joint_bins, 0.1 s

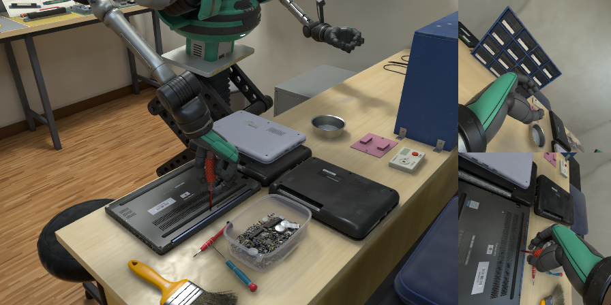R joints 29 111 -54 102 -51 42 104, 346 -526 84, -7 -28 -96, 60 76 -27, 10, tips 16 32 124, 24 58 125, 6 56 125, -10 44 56, -22 42 50. L joints -66 59 31 137 41 22 95, 363 212 207, 37 -93 -2, -93 -36 -3, 42, tips 15 -18 124, 23 -75 126, 6 -75 125, -10 -40 66, -21 -39 60. Torso joints 229. Base. Camera 765 -1092 584, -47 72 -51, 84 54 -2

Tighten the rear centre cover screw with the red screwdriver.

128 128 128 128 128 128 128 2 128 128 128 128 128 128 128 128 128 128 128 128 128 128 128 128 128 128 128 128 128 128 112 128 128 128 128 128 128 128 128 128 128 128 128 128 128 128 128 128 128 128
